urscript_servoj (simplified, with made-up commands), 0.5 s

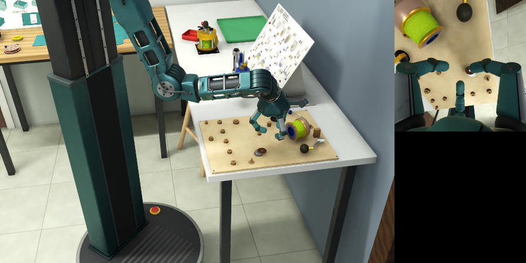R joints -23 14 88 39 -78 119, 444 242 73, 3 10 -100, -11 -99 -10, 43, tips 0 -33 140, 25 14 138, -25 14 137. Torso joints 745. Base. Camera 910 -818 883, -48 66 -57, 82 57 -3
servoj([-0.4046, 0.2450, 1.5316, 0.6819, -1.3567, 2.0753])
rq_move(181)
set_thumb([0.000, -0.033, 0.140])
set_index([0.025, 0.014, 0.138])
set_middle([-0.025, 0.014, 0.137])
set_torso([0.745])
set_base([0.000, 0.000, 0.0000])

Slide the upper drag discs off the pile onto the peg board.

servoj([-0.4161, 0.2873, 1.4338, 0.6286, -1.4060, 2.0204])
rq_move(195)
set_thumb([0.000, -0.026, 0.135])
set_index([0.020, 0.011, 0.134])
set_middle([-0.020, 0.011, 0.134])
